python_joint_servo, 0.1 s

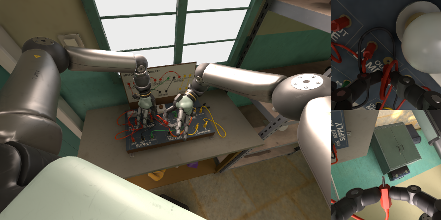R joints 95 -7 -119 58 -55 82 -56, 413 140 215, -81 36 -46, -53 -78 33, 9, tips 0 -15 129, 23 96 134, 0 11 131, -23 95 136. L joints 98 48 -117 94 -66 15 -57, 514 279 87, -13 -17 -98, 97 -23 -8, 5, tips 0 13 144, 23 -78 145, 0 -10 146, -23 -78 145. Torso joints 782. Base. Head 22 50. Camera 127 32 684, 59 24 -77, 38 -93 0
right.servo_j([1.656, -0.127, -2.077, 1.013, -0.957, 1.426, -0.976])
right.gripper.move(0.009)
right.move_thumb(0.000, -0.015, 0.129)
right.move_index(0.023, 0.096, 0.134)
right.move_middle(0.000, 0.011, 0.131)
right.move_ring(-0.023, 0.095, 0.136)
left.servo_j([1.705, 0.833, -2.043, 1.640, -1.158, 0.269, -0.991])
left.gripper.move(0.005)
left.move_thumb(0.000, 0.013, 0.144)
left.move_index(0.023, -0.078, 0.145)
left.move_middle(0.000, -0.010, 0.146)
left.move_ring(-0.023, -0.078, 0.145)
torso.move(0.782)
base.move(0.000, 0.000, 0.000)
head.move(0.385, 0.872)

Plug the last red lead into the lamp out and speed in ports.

right.gripper.move(0.000)
right.move_thumb(0.000, -0.012, 0.127)
right.move_index(0.023, 0.096, 0.135)
right.move_middle(0.000, 0.006, 0.128)
right.move_ring(-0.023, 0.099, 0.132)
left.servo_j([1.701, 0.833, -2.043, 1.641, -1.155, 0.265, -0.989])
left.gripper.move(0.000)
left.move_thumb(0.000, -0.013, 0.129)
left.move_middle(0.000, 0.029, 0.119)
left.move_ring(-0.023, -0.077, 0.146)
